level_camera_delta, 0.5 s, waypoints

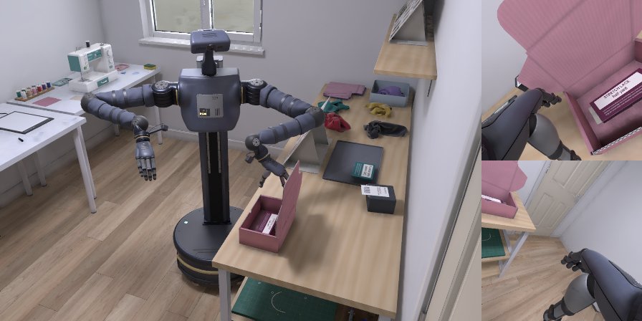R -384 896 1462, 6 98 -20, 29 -21 -93, 90, tips 15 -6 125, 21 100 125, 4 99 125, -13 99 122, -28 100 105. L 138 969 1451, 0 100 -1, -93 0 38, 96, tips 15 14 122, 21 -104 125, 4 -109 124, -12 -109 120, -28 -106 101. Base. Camera 1085, 0 50 87, 100 1 0

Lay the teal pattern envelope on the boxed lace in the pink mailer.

R500500500500500500499t500500500m500500500r500500500l499500500 L607502583501492500500t500499500i500496498m500500500r500500500l500499500 B500500500
